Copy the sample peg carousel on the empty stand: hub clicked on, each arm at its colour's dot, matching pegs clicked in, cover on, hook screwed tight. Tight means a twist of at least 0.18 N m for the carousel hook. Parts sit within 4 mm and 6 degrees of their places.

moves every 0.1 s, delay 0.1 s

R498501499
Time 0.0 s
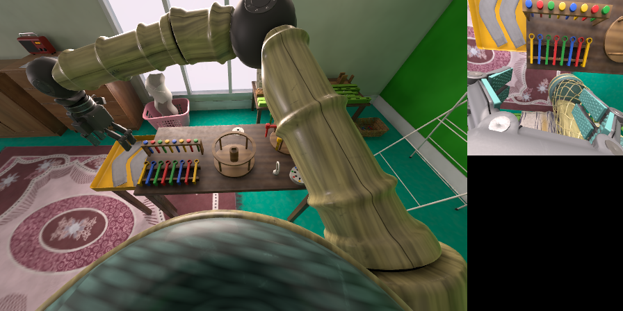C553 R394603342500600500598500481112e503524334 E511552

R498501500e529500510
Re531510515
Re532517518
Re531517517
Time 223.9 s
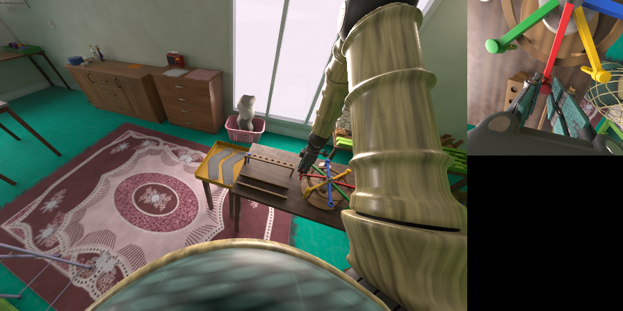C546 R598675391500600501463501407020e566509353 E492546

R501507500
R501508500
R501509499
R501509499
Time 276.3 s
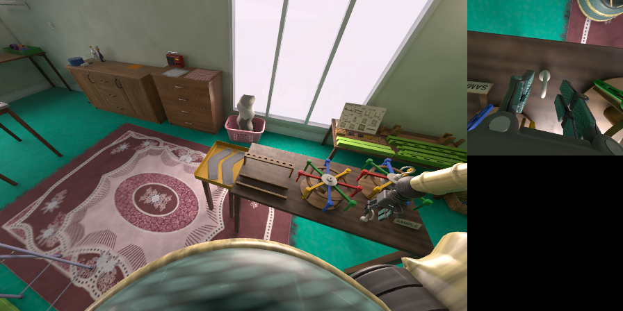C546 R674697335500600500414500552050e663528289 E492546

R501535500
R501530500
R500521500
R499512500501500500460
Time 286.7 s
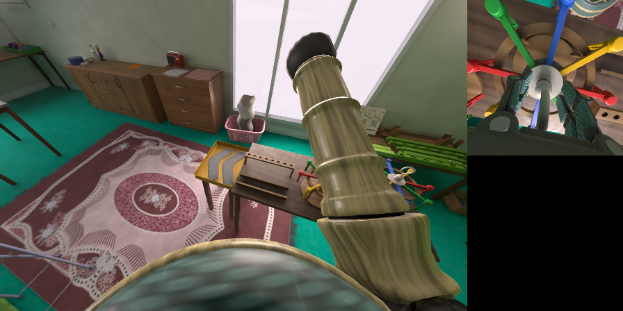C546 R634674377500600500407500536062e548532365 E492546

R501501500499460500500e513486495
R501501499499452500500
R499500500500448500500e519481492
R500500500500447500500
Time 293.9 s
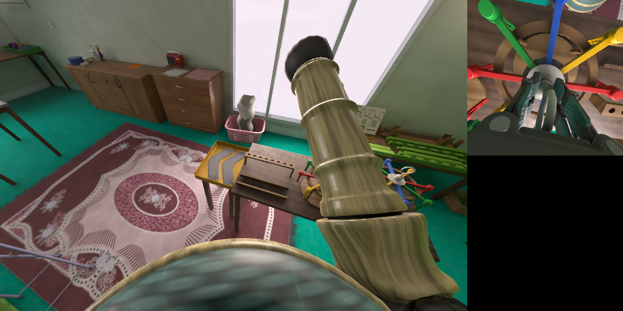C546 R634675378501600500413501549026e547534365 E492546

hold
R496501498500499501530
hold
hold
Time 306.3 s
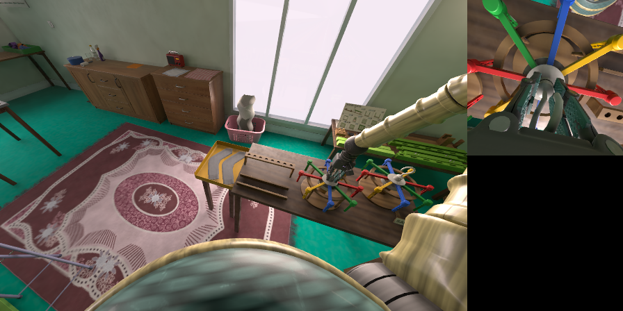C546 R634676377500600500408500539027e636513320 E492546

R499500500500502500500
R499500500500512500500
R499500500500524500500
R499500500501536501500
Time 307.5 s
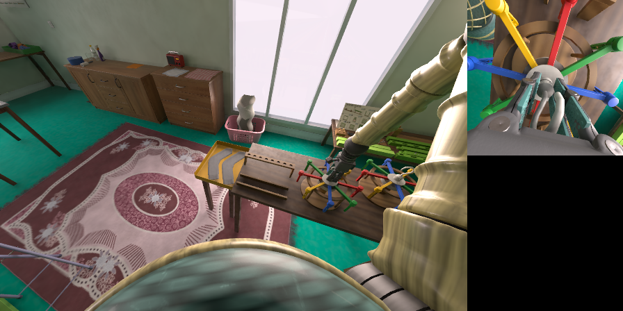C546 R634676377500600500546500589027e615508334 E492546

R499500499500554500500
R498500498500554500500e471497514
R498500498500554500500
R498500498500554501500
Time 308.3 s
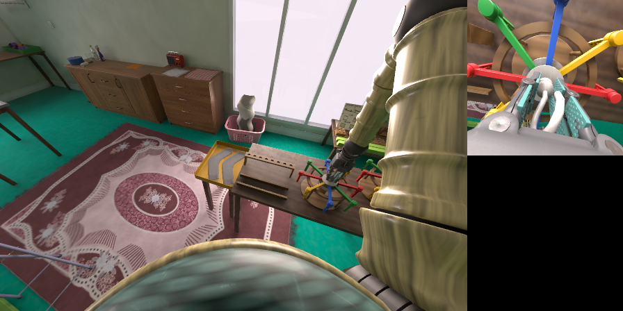C546 R634676377501600500585500447027e592510347 E492546

R497501498500554501500
R497501498501554501500
R497501498501554501500e466512514
R497501498501554501500
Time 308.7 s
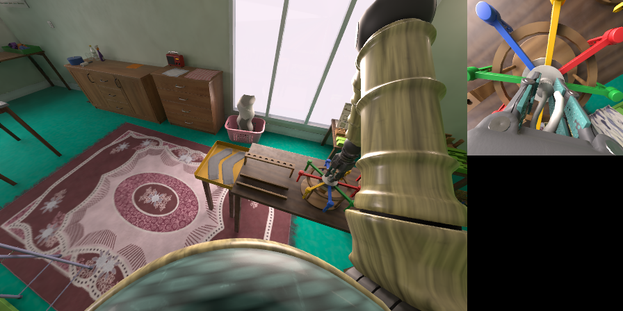C546 R634676377501600500518500402027e578514354 E492546

R497501498501554501500
R497501498501554501500e468516512
R497501498501554501500
R496501498501554500500
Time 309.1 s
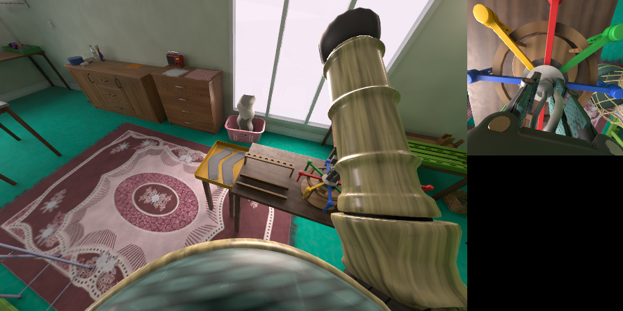C546 R634676377500600500440500420027e563522360 E492546

R496501498500554500500e472517508
R496501498500553500500e474517507
R496501498500552500500e478515506
R497501498501550500500e481514505
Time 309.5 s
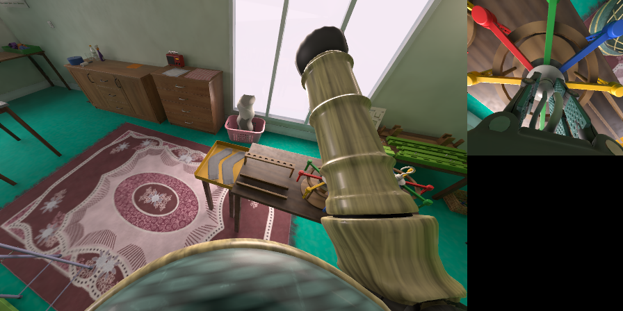C546 R634676377500600500401500488027e553530364 E492546

R497501498501548500500
R497501498500541500500
R497501498500532501500e489507502
R497501498500519501500
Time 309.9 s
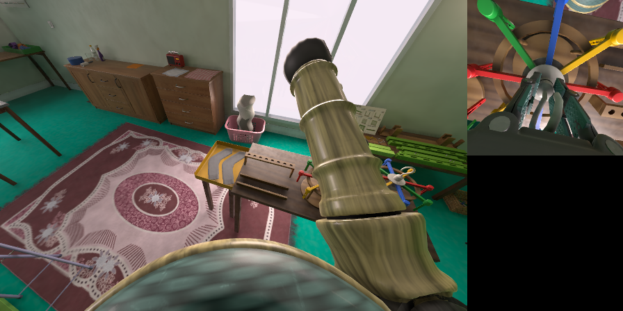C546 R634676377500600500414500551027e547536366 E492546

hold
hold
R496501498500515500500
R496501498500527501500
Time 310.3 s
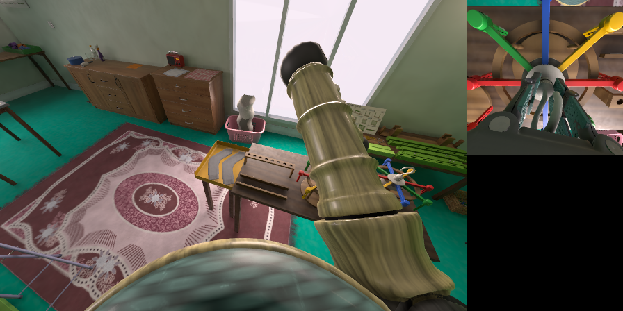C546 R634676378500600501422500562027e545537366 E492546

R496501498499520501500
hold
hold
hold
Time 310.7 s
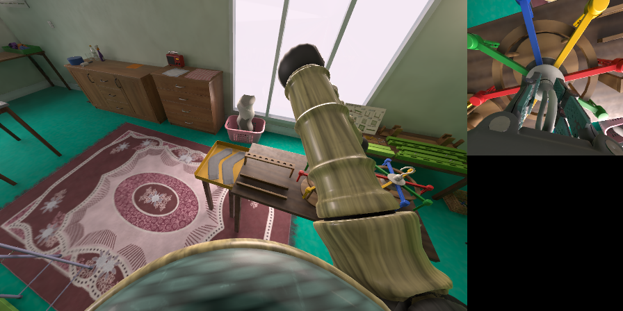C546 R634676378501600500438500578026e544539367 E492546

R496501498500501501540
R496501498500501501540
R496501498500501501540
R499501499500500500528
R500501499
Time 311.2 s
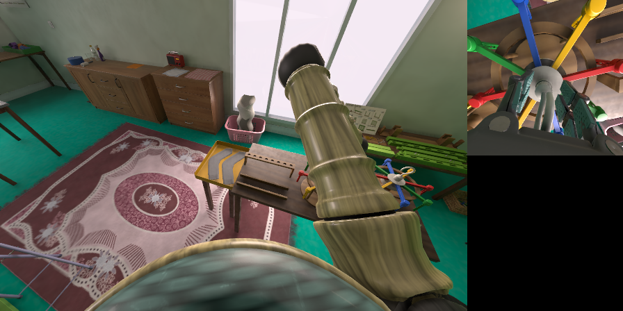C546 R633676377500600500438500579052e544538367 E492546

hold
R500497499e495498499
R499490499
R499479500
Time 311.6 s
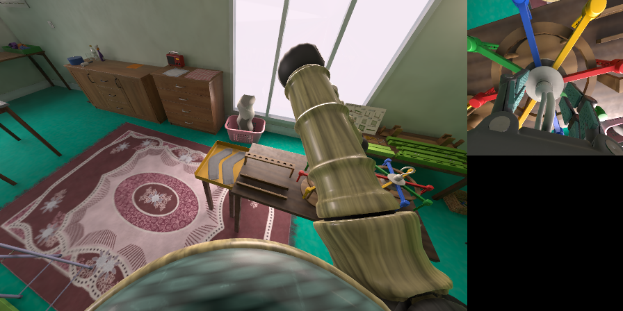C546 R633675377500600500438500579068e543538367 E492546

R500466500
R500458499e486474489
R500456499e484475488
R499456498499499500500e485474487
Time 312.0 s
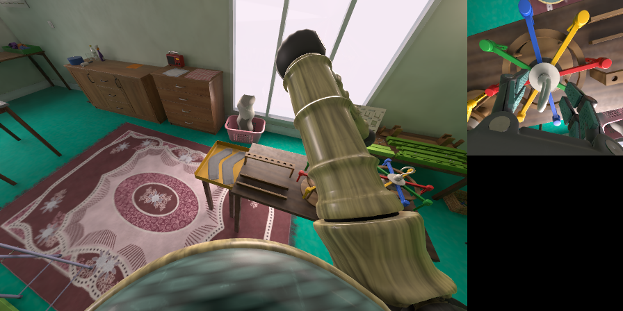C546 R633664377500600501438500579068e539530363 E492546

R498455496499498500500e485472485
R492458487499492500540e483469482
R484463474499484500540e482464477
R480468466500479500540e482462474
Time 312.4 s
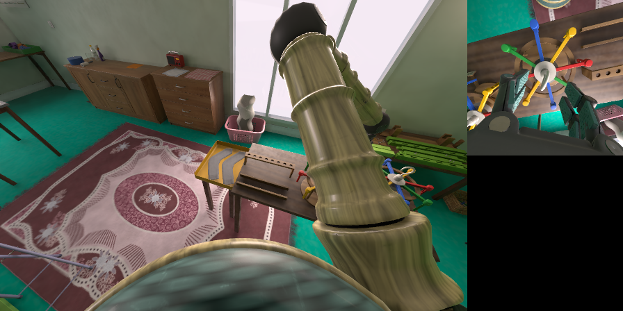C546 R632643374500600500434500575069e533518357 E492546

R479473464500477500530
R482480470499480500500
R488488480499487500500
R494494490499493501500
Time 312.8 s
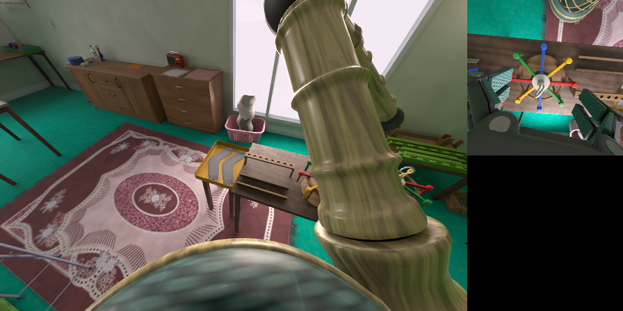C546 R624630361501600501414500551112e526503346 E492546

R498499496
R499501499499499500500
hold
hold
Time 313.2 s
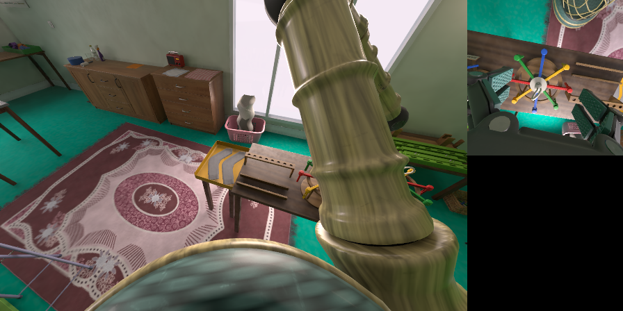C546 R622628358500600500411500545112e525500344 E492546

R500501500
hold
R502502500
hold
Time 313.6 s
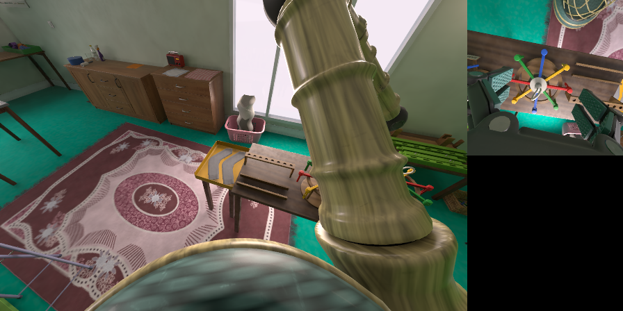C546 R622628358500600500411500545112e525500344 E492546

hold
hold
hold
hold
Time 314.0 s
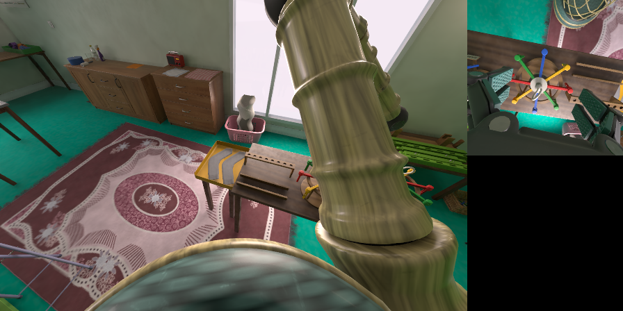C546 R622629358500600500411500545112e526501344 E492546

hold
hold
hold
hold
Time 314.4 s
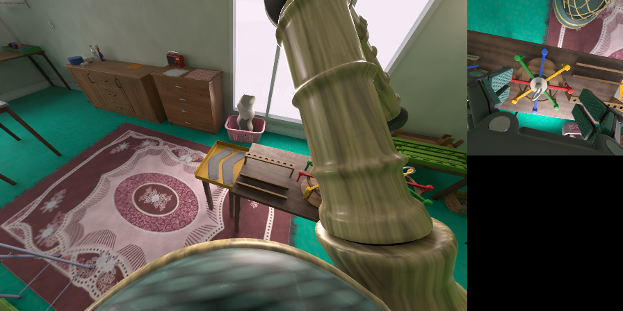C546 R622629358500600500411500545112e526501344 E492546

done
